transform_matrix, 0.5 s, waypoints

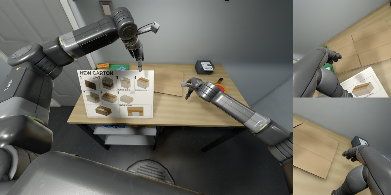R 584 -124 130, 26 16 -95, 97 -5 25, 96, tips 15 -12 123, 21 106 124, 4 106 125, -13 107 122, -28 104 102. L 540 164 303, -12 -16 -98, -97 -20 15, 96, tips 15 12 123, 21 -106 124, 4 -106 125, -13 -107 122, -28 -104 102. Base. Head 14 52. Camera 67 18 645, 60 15 -79, 24 -97 0
right matrix: 0.007 0.966 0.260 0.584 0.985 -0.051 0.163 -0.124 0.170 0.255 -0.952 0.130; gripper: 0.096; thumb: 0.015 -0.012 0.123; index: 0.021 0.106 0.124; middle: 0.004 0.106 0.125; ring: -0.013 0.107 0.122; little: -0.028 0.104 0.102
left matrix: 0.224 -0.968 -0.115 0.540 -0.965 -0.204 -0.164 0.164 0.135 0.148 -0.980 0.303; gripper: 0.096; thumb: 0.015 0.012 0.123; index: 0.021 -0.106 0.124; middle: 0.004 -0.106 0.125; ring: -0.013 -0.107 0.122; little: -0.028 -0.104 0.102
base: 0.000 0.000 0.000
head: 0.239 0.902

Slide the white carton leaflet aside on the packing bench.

right matrix: 0.006 0.965 0.261 0.584 0.985 -0.050 0.163 -0.124 0.170 0.256 -0.952 0.130
left matrix: 0.235 -0.971 -0.039 0.565 -0.972 -0.235 -0.014 0.126 0.004 0.041 -0.999 0.297
